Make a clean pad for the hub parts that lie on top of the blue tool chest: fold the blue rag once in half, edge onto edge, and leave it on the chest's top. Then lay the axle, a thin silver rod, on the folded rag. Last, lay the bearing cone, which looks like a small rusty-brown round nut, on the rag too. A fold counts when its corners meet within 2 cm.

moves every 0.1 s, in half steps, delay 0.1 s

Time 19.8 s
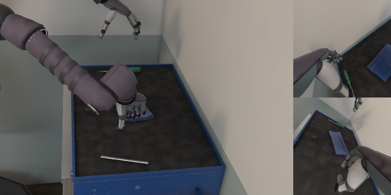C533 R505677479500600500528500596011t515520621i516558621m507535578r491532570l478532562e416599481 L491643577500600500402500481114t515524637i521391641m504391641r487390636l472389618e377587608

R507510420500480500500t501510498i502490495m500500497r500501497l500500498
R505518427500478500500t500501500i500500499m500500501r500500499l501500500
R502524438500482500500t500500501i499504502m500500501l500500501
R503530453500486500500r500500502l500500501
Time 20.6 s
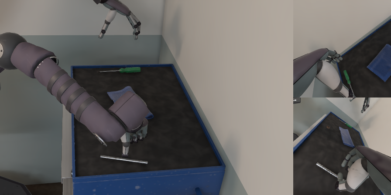C533 R508684459500600501510499599009t516524622i516561623m507535580r491533570l478532562e426613470 L491643577500600500402500481114t515524637i521391641m504391641r487390636l472389618e377587608

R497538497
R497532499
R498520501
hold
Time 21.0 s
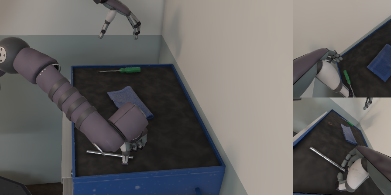C533 R508691458500600501510499599009t516524622i516561623m507535580r491533570l478532562e427616469 L491643577500600500402500481114t515524637i521391641m504391641r487390636l472389618e377587608

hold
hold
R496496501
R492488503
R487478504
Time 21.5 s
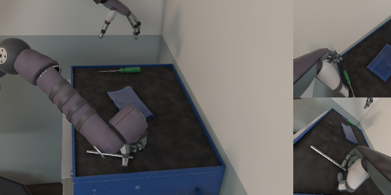C533 R508692458500600501510500599009t516524622i516561623m507535580r491533570l478532562e428616469 L491643577500600500402500481114t515524637i521391641m504391641r487390636l472389618e377587608

R470478512
R454484520
R441492524
R439498525500502500500
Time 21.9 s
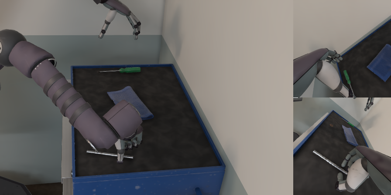C533 R503690459500600500510500599009t516524622i516561623m507535580r491533570l478532562e425611471 L491643577500600500402500481114t515524637i521391641m504391641r487390636l472389618e377587608

R450508521
R467518515
R484516508
R491510503
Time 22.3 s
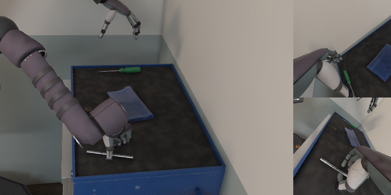C533 R496691462500600500511500599009t516524622i516561623m507535580r491533570l478532562e419603473 L491642577500600500402500481114t515524637i521391641m504391641r487390636l472389618e377587608

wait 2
R498498501
hold
R499500503
R499504503500498500500
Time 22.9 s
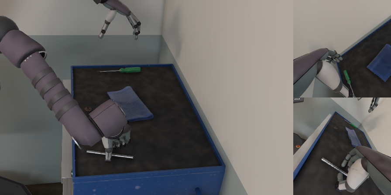C533 R495692462500600500511500599009t516524622i516561623m507535580r491533570l478532562e419603474 L491643577500600500402500481114t515524637i521391641m504391641r487390636l472389618e377587608

R499508503
R498512501
R498512501
R496510501
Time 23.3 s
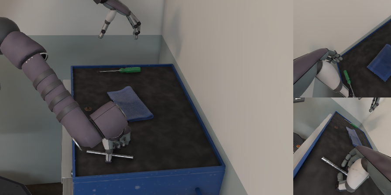C533 R495694462500600500510500599009t516524622i516561623m507535580r491533570l478532562e420604474 L491643577500600500402500481114t515524637i521391641m504391641r487390636l472389618e377587608

R496506501
hold
R498504501
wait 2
Rt501505500i500495500
hold
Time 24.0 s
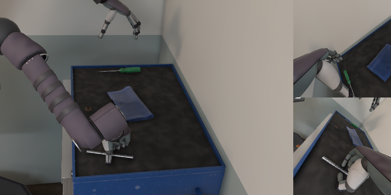C533 R495695462500600501510499599009t516524622i516560622m507535580r491533570l478532562e420604473 L491642577500600500402500481114t515524637i521391641m504391641r487390636l472389618e377587608

R496500501
Ri500496500
Ri500496501
Rt500501500i500496500
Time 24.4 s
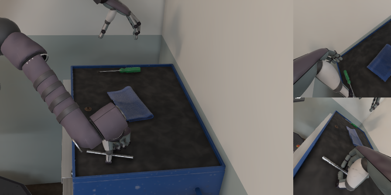C533 R495695463500600501510500599002t516529621i516556622m507534579r491533570l478532562e420604474 L491643577500600500402500481114t515524637i521391641m504391641r487390636l472389618e377587608

R498498501t500503500i500496500
Ri501495500
R498500501t501503500
Rt500500499i500499499r500500499
Rt500502499i500498498m500500497r500500496l500500497
